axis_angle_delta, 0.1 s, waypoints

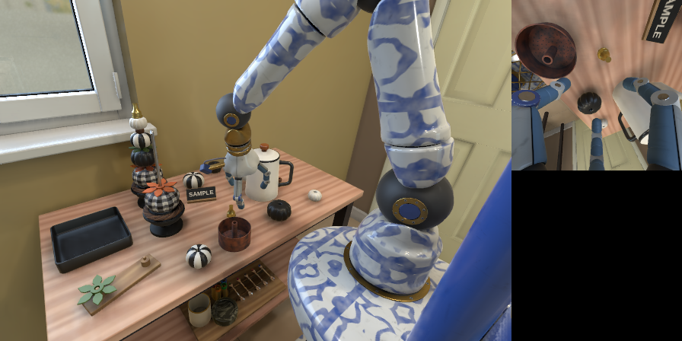R 425 82 878, 15 -26 -95, 62 -73 30, 87, tips 0 -52 147, 45 26 147, -45 26 147. Base. Camera -49 442 1258, 68 -56 -47, -62 -78 4

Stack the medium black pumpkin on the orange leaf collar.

position: -1.2 -2.1 -0.8; rotation: -0.18 -0.14 -0.97 9.8; gripper: 8.8; thumb: 0.0 0.0 0.0; index: 0.0 0.0 0.0; middle: 0.0 0.0 0.0
base: 0.0 -0.1 0.0
